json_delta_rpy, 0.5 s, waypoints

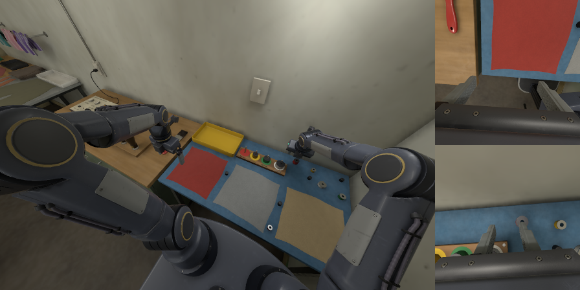R 655 -105 922, 42 0 -91, 1 -100 0, 42. L 282 396 1027, 0 0 -100, 0 -100 0, 110. Base. Camera 41 37 1541, 58 31 -76, 47 -88 0

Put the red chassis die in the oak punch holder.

{"right": {"position": {"x": 10.0, "y": -34.1, "z": -25.1}, "rotation": {"roll": -0.1, "pitch": -0.1, "yaw": 0.1}}, "left": {"position": {"x": 0.1, "y": 0.0, "z": 0.0}, "rotation": {"roll": 0.1, "pitch": -0.1, "yaw": 0.0}}, "base": {"forward": 0.1, "left": 0.1, "turn_left": 0.0}}
